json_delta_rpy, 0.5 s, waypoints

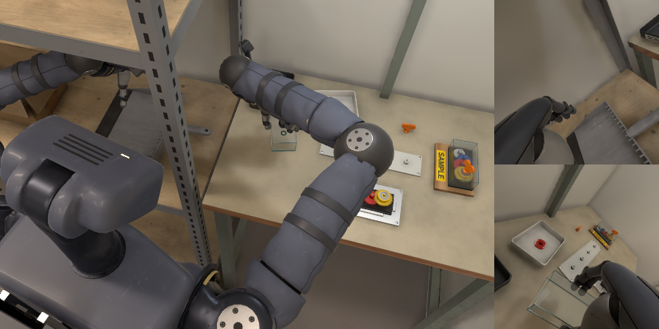R 551 -88 102, 1 0 -100, 46 -89 0, 50, tips 15 12 124, 24 77 125, 6 78 125, -10 41 57, -21 40 52. L 498 300 99, 0 0 -100, -98 -18 0, 96, tips 15 12 123, 21 -106 124, 4 -106 125, -13 -107 122, -28 -104 102. Camera -77 -306 982, 47 24 -85, 44 -90 0

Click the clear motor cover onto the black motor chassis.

{"right": {"position": {"x": -24.8, "y": -125.3, "z": 0.4}, "rotation": {"roll": -0.1, "pitch": 0.6, "yaw": 37.6}, "grip": 0.37, "thumb": {"thumb_x": 1.0, "thumb_y": 22.6, "thumb_z": -3.7}, "index": {"index_x": -1.2, "index_y": -12.4, "index_z": -2.1}, "middle": {"middle_x": -0.3, "middle_y": -11.5, "middle_z": -2.9}, "ring": {"ring_x": -0.1, "ring_y": 0.1, "ring_z": -0.4}, "little": {"little_x": -0.3, "little_y": 1.7, "little_z": -1.6}}, "left": {"position": {"x": -0.3, "y": -0.1, "z": 0.3}, "rotation": {"roll": 0.1, "pitch": 0.0, "yaw": 0.2}}}
